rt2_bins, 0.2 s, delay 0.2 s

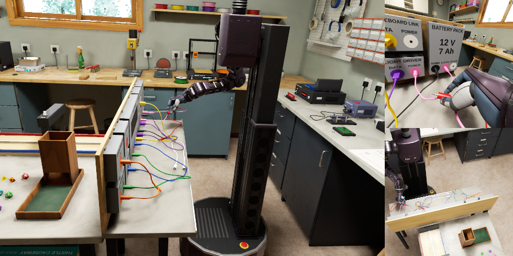R 341 -146 106, 44 35 -83, 72 -69 8, 3, tips 13 28 105, 13 48 106, 5 38 54, -8 35 48, -18 35 44. Base. Camera 348 1328 611, -9 -92 -38, -100 7 6

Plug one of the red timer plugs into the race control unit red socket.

0 124 119 130 127 128 101 255 127 126 130 128 131 130 128 128 128 128 128 128 128 128 128 128 128 128
